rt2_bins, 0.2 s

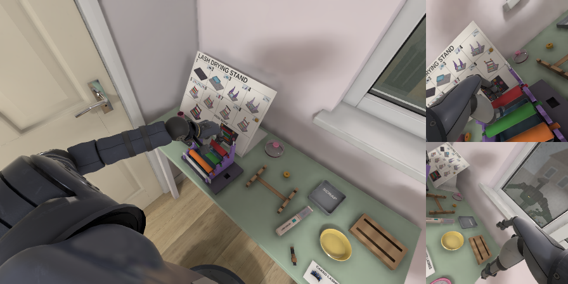R 378 -329 228, 32 12 -94, 88 32 34, 96, tips 15 -12 123, 24 105 125, 7 107 126, -10 40 65, -21 39 60. L 514 294 97, 17 -5 -98, -95 27 -17, 19, tips 15 -29 124, 23 -63 125, 6 -63 125, -10 -43 55, -22 -42 51. Base. Head 33 51. Camera 114 41 703, 52 34 -78, 54 -84 0

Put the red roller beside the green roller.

0 128 128 128 128 128 128 0 128 128 128 128 128 128 128 128 128 128 128 128 128 128 128 128 128 127 128 128 128 243 127 133 130 129 125 129 128 126 129 128 128 128 128 128 128 128 128 128 128 128
